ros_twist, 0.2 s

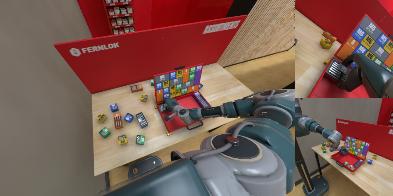R 428 -293 51, 33 1 -95, 95 -1 33, 49, tips 15 13 124, 24 77 125, 6 77 125, -10 42 56, -22 42 51. Base. Head -20 55. Camera 120 -30 711, 54 -19 -82, -34 -94 0

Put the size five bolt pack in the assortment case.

twist: {linear: {x: 0.001, y: -0.003, z: 0.016}, angular: {x: -0.03, y: -0.37, z: 0.00}}
gripper: {position: 0.051}
thumb: {thumb_x: 0.000, thumb_y: -0.042, thumb_z: 0.005}
index: {index_x: 0.002, index_y: 0.026, index_z: 0.003}
middle: {middle_x: 0.000, middle_y: 0.026, middle_z: 0.005}
ring: {ring_x: 0.000, ring_y: 0.000, ring_z: 0.000}
little: {little_x: 0.000, little_y: 0.000, little_z: 0.000}
cmd_vel: {linear: {x: 0.000, y: 0.000}, angular: {z: 0.00}}
head: {pan: 0.00, tilt: 0.00}
